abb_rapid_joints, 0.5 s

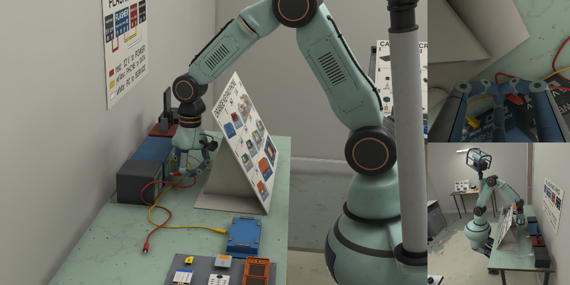R joints 12 15 111 4 42 -36, 417 -91 846, 0 0 -100, 93 37 1, 0, tips 0 -5 132, 8 4 130, -5 3 132. Torso joints 161. Base. Camera 179 1260 1472, 12 -93 -36, -99 -14 2
MoveAbsJ [12.0,15.5,110.9,3.6,42.5,-36.1], vmax, fine, tool0;
g_MoveTo 0.0;
Set_thumb [0.0,-4.9,132.4];
Set_index [7.8,4.3,130.1];
Set_middle [-5.2,2.8,132.4];
Set_torso [161.0];
Set_base [0.0,0.0,0.0];

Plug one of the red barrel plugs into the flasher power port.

MoveAbsJ [15.4,18.7,108.9,3.8,41.9,-27.0], vmax, fine, tool0;
g_MoveTo 9.9;
Set_thumb [0.0,10.3,118.9];
Set_index [-8.6,-4.8,113.9];
Set_middle [16.1,-9.3,111.7];
